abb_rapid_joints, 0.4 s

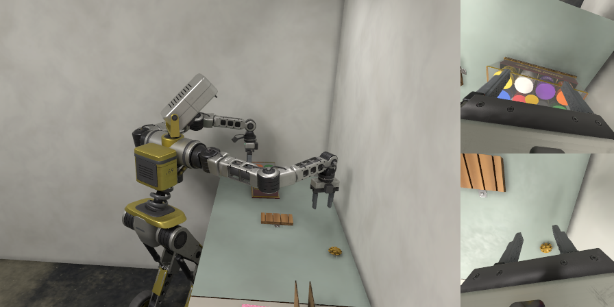R joints 106 96 -98 74 87 -99 -73, 297 -639 145, -2 2 -100, 79 -61 -3, 60. L joints 102 -16 -110 41 122 -84 1, 492 -115 145, -9 -7 -99, 79 61 -12, 104. Torso joints 319. Base. Camera -1139 -1236 938, 74 57 -35, 61 -79 2
T_ROB_R: MoveAbsJ [106.2,95.5,-97.9,74.4,86.7,-99.1,-73.3], vmax, fine, tool0;
T_ROB_R: g_MoveTo 60.3;
T_ROB_L: MoveAbsJ [101.8,-16.3,-109.9,40.5,121.9,-83.8,0.6], vmax, fine, tool0;
T_ROB_L: g_MoveTo 104.4;
Set_torso [318.9];
Set_base [0.0,0.0,0.0];

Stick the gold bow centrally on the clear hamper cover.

T_ROB_R: MoveAbsJ [108.3,98.2,-103.9,56.1,85.6,-92.4,-77.1], vmax, fine, tool0;
T_ROB_L: MoveAbsJ [101.8,-16.4,-109.9,40.5,121.9,-83.8,0.6], vmax, fine, tool0;
